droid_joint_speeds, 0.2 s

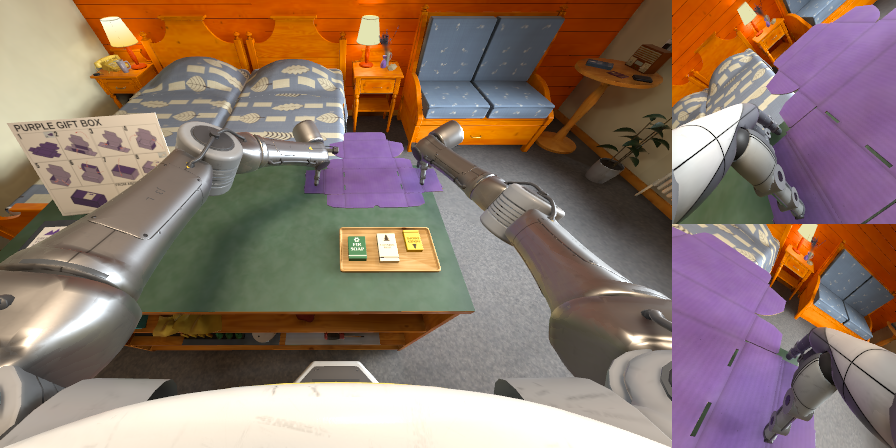R joints 57 33 -49 49 43 -57 39, 870 -340 19, -10 2 -99, 97 -20 -10, 72, tips 9 -10 133, 16 109 135, 6 47 80, -11 43 72. L joints 82 19 -105 49 75 -40 59, 864 62 20, -12 1 -99, -99 8 12, 73, tips 9 10 133, 16 -111 134, 6 -47 80, -11 -43 72. Torso joints 794. Base. Head 0 52. Camera 162 -1 626, 60 0 -80, 0 -100 0

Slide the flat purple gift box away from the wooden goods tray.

[-0.01, 0.00, 0.00, 0.02, -0.01, -0.01, 0.02, 0.45, 0.000, 0.000, 0.000, 0.001, -0.007, -0.002, 0.000, 0.000, 0.000, 0.000, 0.000, 0.000, 0.00, -0.01, 0.00, 0.00, -0.01, 0.00, 0.01, 0.33, 0.000, 0.000, 0.000, 0.002, 0.015, 0.004, 0.000, 0.000, 0.000, 0.000, 0.000, 0.000, 0.000, 0.000, 0.000, 0.00, 0.00, 0.00]
